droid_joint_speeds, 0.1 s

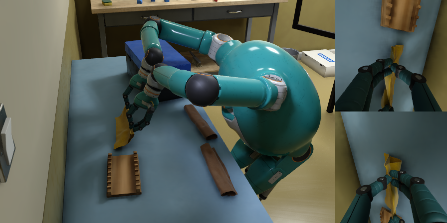R joints 127 58 -83 117 75 -83 -89, 537 -75 78, 46 -1 -89, -89 2 -46, 0, tips 0 -7 146, 12 4 147, -12 6 147. L joints 136 59 -95 118 -102 73 91, 539 76 76, 46 -1 -89, 89 -1 46, 0, tips 0 7 146, 12 -5 147, -12 -4 146. Torso joints 336. Base. Camera 643 1180 788, -18 -84 -51, -98 21 0

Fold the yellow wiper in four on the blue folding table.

[-0.04, 0.01, -0.07, 0.32, -0.25, -0.05, 0.33, 1.00, 0.000, 0.000, 0.000, 0.000, 0.000, 0.000, 0.000, 0.000, 0.000, 0.09, 0.00, -0.19, 0.35, -0.32, -0.02, 0.45, 1.00, 0.000, 0.000, 0.000, 0.000, 0.000, 0.000, 0.000, 0.000, 0.000, -0.003, 0.000, 0.000, 0.00]
